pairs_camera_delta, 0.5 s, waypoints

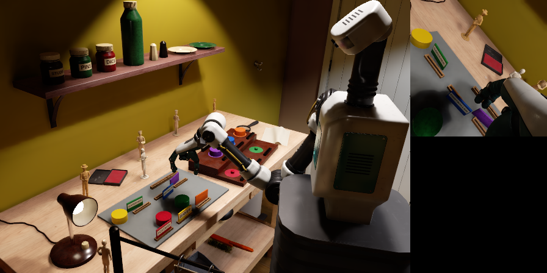R -76 127 1336, -2 91 42, -96 -14 24, 67, tips 15 5 124, 23 88 125, 7 88 125, -10 40 66, -22 39 60. Base. Camera 1684, 2 -91 -42

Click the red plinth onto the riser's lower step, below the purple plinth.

position x=-1 y=+1 z=+0 grip=-1 thumb thumb_x=+0 thumb_y=+0 thumb_z=+0 index index_x=+0 index_y=+0 index_z=+0 middle middle_x=+0 middle_y=+0 middle_z=+0 ring ring_x=+0 ring_y=+0 ring_z=+0 little little_x=+0 little_y=+0 little_z=+0 | base forward=-5 left=-7 turn_left=+3.5
